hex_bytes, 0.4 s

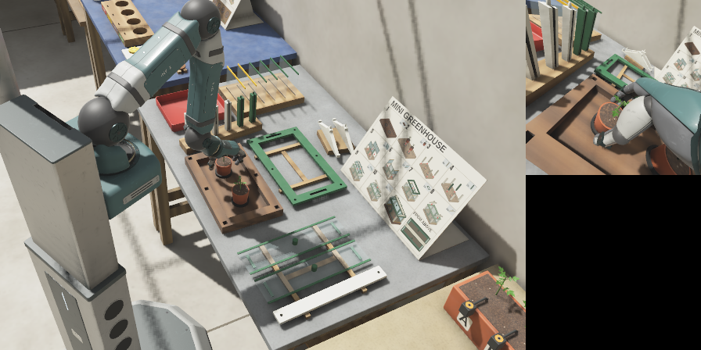R -72 1182 1322, -13 97 23, 88 1 47, 71, tips 15 4 124, 21 90 126, 4 89 125. Base. Camera 1233, 3 68 73, 100 -5 0

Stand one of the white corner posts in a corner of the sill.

8617FB67C80080080043E800800800800800800800800800800800800
